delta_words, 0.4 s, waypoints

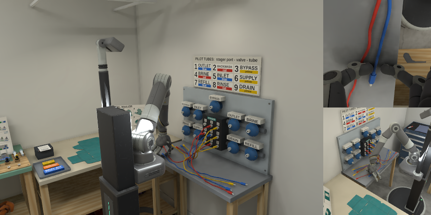R -11 807 1799, 1 100 5, -86 3 -50, 15, tips 0 -21 158, 30 124 158, 0 17 159, -30 124 157. Base. Camera 810, -1 23 97, 100 4 0

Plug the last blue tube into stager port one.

R down 2 away 1 tipaway 0 close 7t500505500i500501499m500497501r500500500 B500500500
